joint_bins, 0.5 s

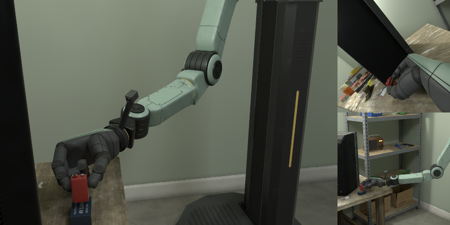R joints -44 21 62 74 -8 7, 571 587 813, 0 98 -21, 100 0 0, 12, tips 20 34 149, 21 75 150, 8 54 76, -13 51 67. Torso joints 574. Camera 522 1159 1106, -18 -94 -29, -98 19 0

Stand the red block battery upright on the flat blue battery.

128 130 120 170 129 85 0 128 128 128 128 128 128 128 128 130 128 127 129 128
